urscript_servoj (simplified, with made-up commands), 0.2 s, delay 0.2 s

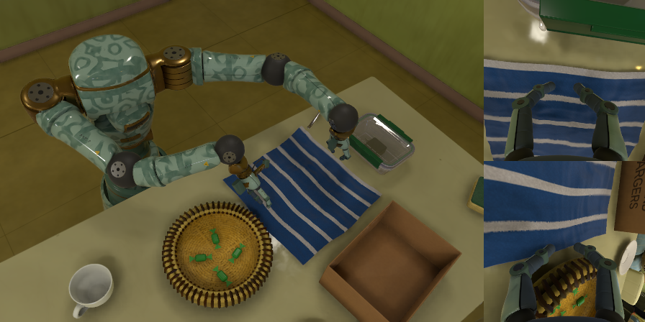R joints 83 -22 -62 60 37 -82 51, 475 234 53, 49 32 -81, 80 22 56, 20, tips 0 -16 96, 0 15 97. L joints 101 69 -83 67 -105 101 11, 417 488 46, -5 20 -98, 96 27 0, 20, tips 0 16 97, 0 -15 97. Torso joints 260. Camera 889 -52 902, -52 28 -81, 43 90 4
right: servoj([1.4564, -0.3869, -1.0741, 1.0413, 0.6455, -1.4334, 0.8979])
right: rq_move(194)
right: set_thumb([0.000, -0.016, 0.096])
right: set_index([0.000, 0.015, 0.097])
left: servoj([1.7657, 1.2092, -1.4538, 1.1621, -1.8301, 1.7657, 0.1864])
left: rq_move(195)
left: set_thumb([0.000, 0.016, 0.097])
left: set_index([0.000, -0.015, 0.097])
set_torso([0.260])

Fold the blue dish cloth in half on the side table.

right: servoj([1.4522, -0.3996, -1.2115, 0.9481, 0.6452, -1.3144, 0.9477])
right: rq_move(193)
left: servoj([1.6844, 1.1887, -1.4754, 1.1231, -1.8184, 1.6614, 0.1908])
left: rq_move(194)
left: set_thumb([0.000, 0.016, 0.096])
left: set_index([0.000, -0.015, 0.096])
